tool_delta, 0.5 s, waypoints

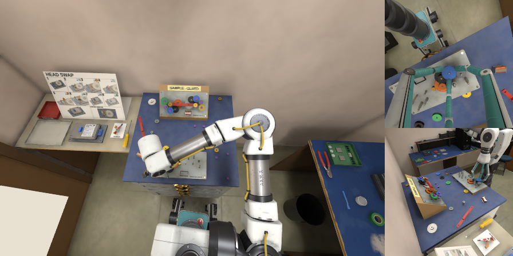R -150 846 219, 0 100 -1, -51 0 86, 34, tips 0 -22 199, 20 12 199, -21 12 199. Base. Camera 905, 0 88 47, 100 0 0

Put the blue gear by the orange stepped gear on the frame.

R500500506500500500485t500509497i488492496m513491496
